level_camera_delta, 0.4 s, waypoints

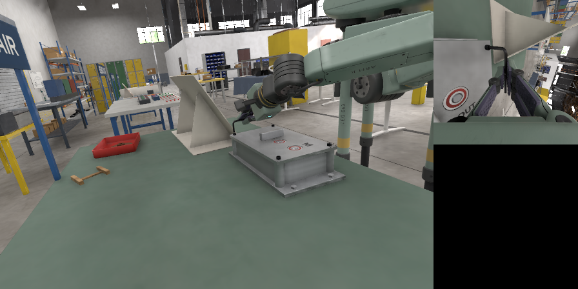R 70 160 727, -33 50 80, -19 -87 46, 4. Base. Camera 1139, -4 30 95, 99 12 0

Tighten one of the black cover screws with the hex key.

R502506497500509500496
